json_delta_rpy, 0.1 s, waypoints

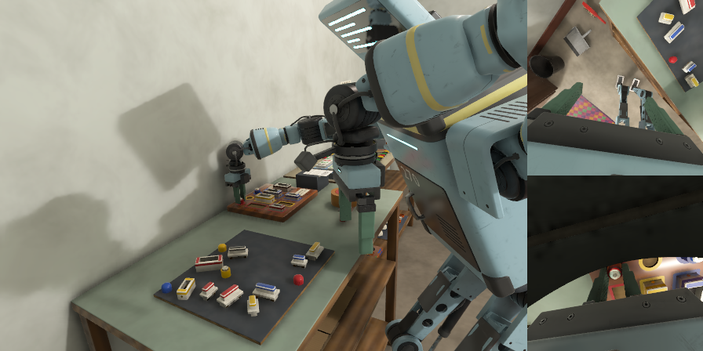R 601 -509 42, 1 0 -100, -58 -82 0, 24. L 345 260 268, 0 0 -100, 0 -100 0, 110. Base. Camera 487 774 539, 1 -95 -30, -100 2 -9

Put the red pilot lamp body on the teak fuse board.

{"right": {"position": {"x": -0.9, "y": 0.2, "z": -20.3}, "rotation": {"roll": -0.2, "pitch": 0.5, "yaw": 0.4}, "grip": 0.00}, "left": {"position": {"x": 0.6, "y": -0.3, "z": -0.2}, "rotation": {"roll": 0.1, "pitch": 0.2, "yaw": 0.0}}, "base": {"forward": -0.1, "left": 0.2, "turn_left": 0.0}}
